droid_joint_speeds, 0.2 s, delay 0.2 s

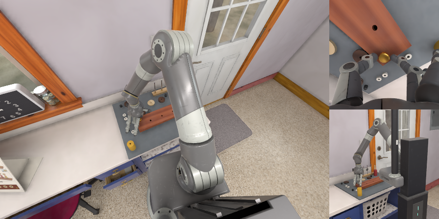R joints -2 44 26 112 -45 37 -103, 517 194 848, 0 0 -100, -83 55 0, 35, tips 0 -30 176, 30 125 157, 0 28 178, -30 124 158. Torso joints 804. Base. Head -15 56. Camera 9 138 1662, 55 -14 -82, -25 -97 0

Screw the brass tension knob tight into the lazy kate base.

[0.05, 0.02, 0.06, 0.00, -0.09, 0.03, -0.38, 0.84, 0.000, 0.005, 0.000, 0.000, 0.000, 0.000, 0.000, 0.000, 0.000, 0.000, 0.000, 0.000, 0.000, 0.000, 0.000, 0.00, 0.00, 0.00]
